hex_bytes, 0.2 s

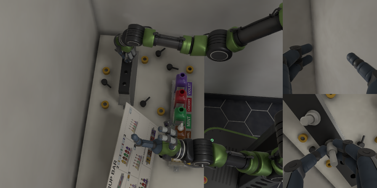R -93 1344 806, 4 100 -3, 85 -5 -52, 7, tips 0 -12 146, 12 13 148, -12 12 146. L 7 857 265, -47 -88 1, -88 47 2, 63, tips 0 41 146, 12 -40 147, -12 -40 146. Base. Camera 1548, -1 91 41, 100 1 0

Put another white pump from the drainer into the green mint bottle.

802816601800800800FFF8008008008008008008008008008008008008008008007F2800800800800800800800800800800800800
